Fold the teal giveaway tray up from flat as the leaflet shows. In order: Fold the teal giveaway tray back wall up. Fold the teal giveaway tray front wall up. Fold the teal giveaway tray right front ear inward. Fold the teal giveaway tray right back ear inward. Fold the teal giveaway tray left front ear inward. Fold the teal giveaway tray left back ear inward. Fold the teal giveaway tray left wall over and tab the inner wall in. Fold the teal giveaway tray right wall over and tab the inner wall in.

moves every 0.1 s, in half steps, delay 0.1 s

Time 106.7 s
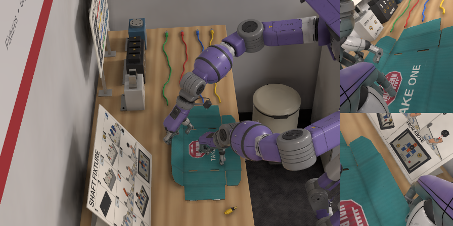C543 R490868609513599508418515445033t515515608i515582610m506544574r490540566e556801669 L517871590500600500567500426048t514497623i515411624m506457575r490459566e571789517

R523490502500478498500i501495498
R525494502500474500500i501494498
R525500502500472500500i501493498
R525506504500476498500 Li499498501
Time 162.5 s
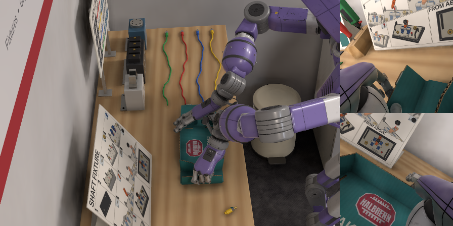C543 R510865612498599489400498495096t516463605i527643597m504645611r483645597e563794686 L509866557500600500563500578000t521458603i520439607m506455563r490457556e556773526

hold
hold
Lt499487492i504519488
L500500502
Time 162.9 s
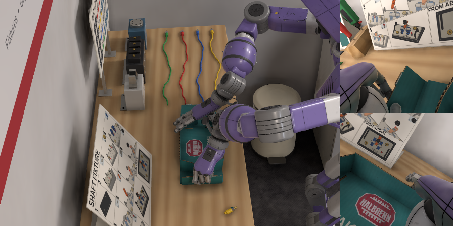C543 R510865612498599489400497495096t516463605i527643597m504642612r483645597e563794686 L509866557500600500563500578000t521457603i518440607m506455563r490457556e556773526

L501492504
L499486506
L499480508e505500491
L498474512e504504487
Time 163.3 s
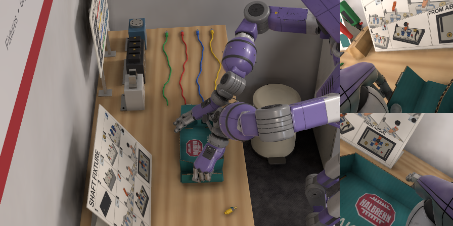C543 R510865612498599489400497495096t516463605i527643597m504643612r483645597e563794686 L509863558500600500563500578000t521458604i518440608m506455563r490457556e556772526

L498472514e503496495
Rm500502498 L497470521t498486491i504518487e501486506
Rm500502498 L496472525e498486511
L496474529
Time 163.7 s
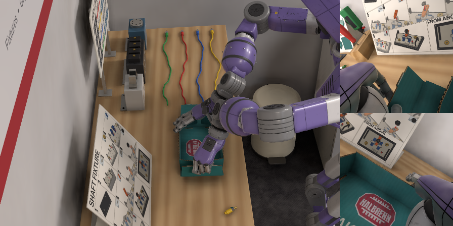C543 R510865612498599489400497495096t516463605i527643597m504645610r483645597e563794686 L509858561500600500563500578000t521458604i518441608m506455563r490457556e557771525

L495476531
Rm499496504 L495480533e492502513
Rm499494506 L495486533e490512512
L496490527e492506511
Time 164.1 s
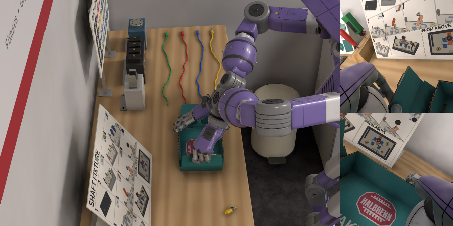C543 R510865612499599488400498495096t516463605i527643597m504648607r483645597e563794686 L509852569500600500563500578000t521458605i518441608m506455563r490457556e555769529

L496496515
hold
L496500501t496486490i504518486
hold
hold
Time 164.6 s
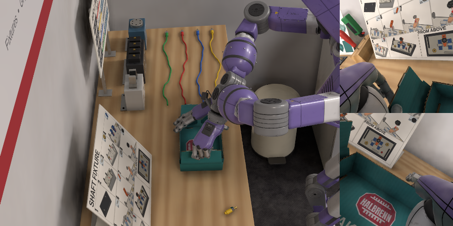C543 R510865612498599489400497495096t516463605i527643597m504646610r483645597e563794686 L509851571500600500563500578000t521458605i518441608m506455563r490457556e554770530

Le500514490
Re500522498 Le501528484
L495502497t498491494i503513492
Rm501500500 L494506485502506498500t499498498i501503498
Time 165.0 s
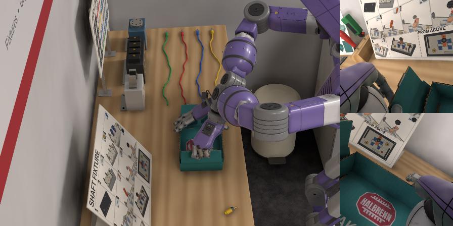C543 R510865612498599489400497495096t516463605i527643597m504646610r483645597e563794686 L509851571500600500563500578000t521458605i518441608m506455563r490457556e554774529

L496510474504512497500t499501500i499499500
Rm502500498 L502514471504518497500t498501500
R497536505m502500499 L510516472503524495500t499502500i499498500
Rm502498500 L511514482505524495500t499503500i499497500
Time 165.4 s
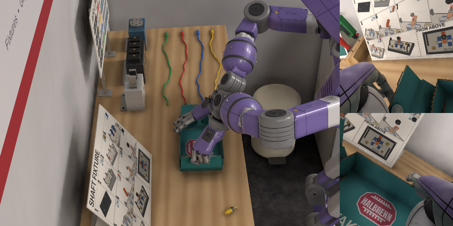C543 R511865612499599489400498495096t516463605i527643597m504646608r483645597e563794685 L510853566502600501570498571000t521459605i518439608m506455563r490457556e557775523

Rm501498502 L509512491505520495500t499510502i499493499m500501503r500501502
L509510494503518495500t497515502i498487499m500500506r500502506
L510510496503520493500t497518501i498481498m500500506r500503507
L512510498503528493500t496518504i497479507m500500506r500502506
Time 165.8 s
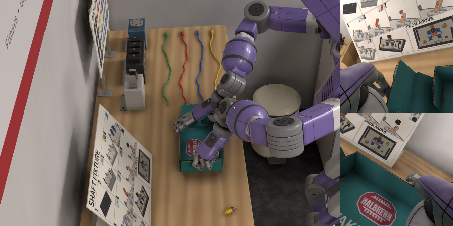C543 R510865612499599488400498495096t516463605i527643597m506646608r483645597e563794685 L513855564506600504581493559014t519471607i517428608m506456567r490459560e562775516

L516508499503534495500t496516510i499484516m500500503r500501504
L519506503502536498500t498516515i500491516m500500503r500500503
L515502506502536500500i501499509m500500504
L511498506502536500500i501502504
